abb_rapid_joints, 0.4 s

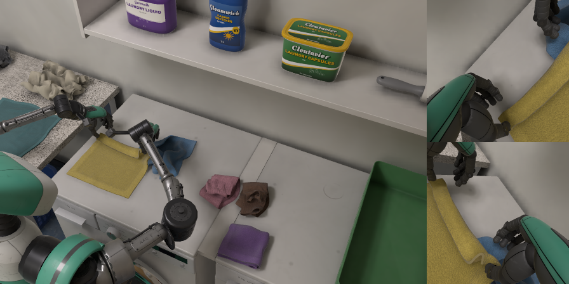R joints 97 30 -77 86 65 -64 30, 647 -25 906, 5 3 -100, 88 48 6, 38, tips 15 20 124, 21 73 125, 4 73 125, -13 74 122, -27 75 109. L joints 92 48 -73 93 64 -64 31, 651 167 893, 4 -2 -100, -96 28 -4, 38, tips 15 -20 125, 21 -73 126, 4 -73 125, -13 -74 122, -28 -75 109. Torso joints 161. Base. Camera -224 -719 2066, 62 30 -72, 44 -90 0
T_ROB_R: MoveAbsJ [96.8,30.0,-76.9,86.3,64.6,-63.5,29.5], vmax, fine, tool0;
T_ROB_R: g_MoveTo 38.0;
T_ROB_R: Set_thumb [15.2,20.3,124.1];
T_ROB_R: Set_index [20.9,73.3,125.5];
T_ROB_R: Set_middle [4.0,73.2,124.9];
T_ROB_R: Set_ring [-12.9,73.8,122.1];
T_ROB_R: Set_little [-27.3,75.3,109.3];
T_ROB_L: MoveAbsJ [92.4,47.7,-73.3,93.1,64.3,-63.7,30.8], vmax, fine, tool0;
T_ROB_L: g_MoveTo 37.7;
T_ROB_L: Set_thumb [14.8,-20.5,124.6];
T_ROB_L: Set_index [21.1,-73.3,125.6];
T_ROB_L: Set_middle [4.2,-73.1,125.3];
T_ROB_L: Set_ring [-13.0,-73.6,121.9];
T_ROB_L: Set_little [-27.6,-75.4,109.4];
Set_torso [161.3];
Set_base [0.0,0.0,0.0];

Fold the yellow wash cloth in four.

T_ROB_R: MoveAbsJ [99.5,30.2,-76.4,89.0,62.5,-68.8,37.4], vmax, fine, tool0;
T_ROB_R: g_MoveTo 38.1;
T_ROB_R: Set_thumb [15.2,20.4,124.1];
T_ROB_R: Set_middle [3.6,72.6,124.9];
T_ROB_R: Set_ring [-13.0,74.0,122.1];
T_ROB_L: MoveAbsJ [96.3,48.3,-73.8,95.5,64.3,-67.7,35.3], vmax, fine, tool0;
T_ROB_L: g_MoveTo 38.0;
T_ROB_L: Set_thumb [14.8,-19.8,124.6];
T_ROB_L: Set_index [21.2,-73.3,125.7];
T_ROB_L: Set_middle [4.2,-73.0,125.3];
T_ROB_L: Set_ring [-13.0,-73.7,121.8];
Set_base [0.0,-0.2,0.0];
